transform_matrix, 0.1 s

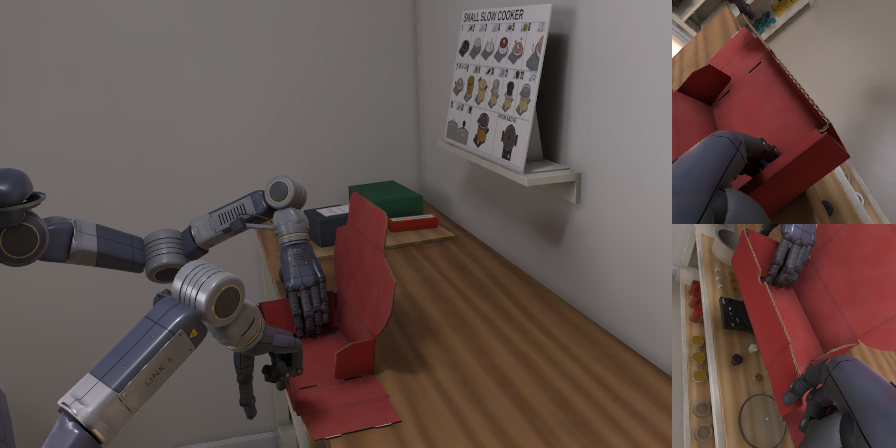R 485 -188 913, 1 1 -100, 63 78 1, 42, tips 15 8 124, 15 85 125, 6 44 74, -10 40 66, -21 39 60. L 573 141 886, 1 15 -99, -6 99 15, 96, tips 15 12 123, 21 -104 124, 4 -106 125, -12 -107 122, -28 -105 102. Base. Camera 445 -1094 1421, 17 95 -28, 98 -19 -6
right matrix: -0.775 0.632 0.005 0.485 0.632 0.775 0.014 -0.188 0.005 0.014 -1.000 0.913; gripper: 0.042; thumb: 0.015 0.008 0.124; index: 0.015 0.085 0.125; middle: 0.006 0.044 0.074; ring: -0.010 0.040 0.066; little: -0.021 0.039 0.060
left matrix: -0.998 -0.059 0.005 0.573 -0.057 0.987 0.150 0.141 -0.014 0.149 -0.989 0.886; gripper: 0.096; thumb: 0.015 0.012 0.123; index: 0.021 -0.104 0.124; middle: 0.004 -0.106 0.125; ring: -0.012 -0.107 0.122; little: -0.028 -0.105 0.102
base: 0.000 0.000 0.000

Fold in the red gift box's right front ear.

right matrix: -0.795 0.607 0.000 0.513 0.607 0.795 0.004 -0.185 0.002 0.003 -1.000 0.910; thumb: 0.015 0.007 0.124; little: -0.021 0.039 0.059
left matrix: -0.998 -0.064 -0.011 0.573 -0.065 0.979 0.192 0.143 -0.001 0.193 -0.981 0.874; index: 0.020 -0.096 0.126; middle: 0.002 -0.112 0.125
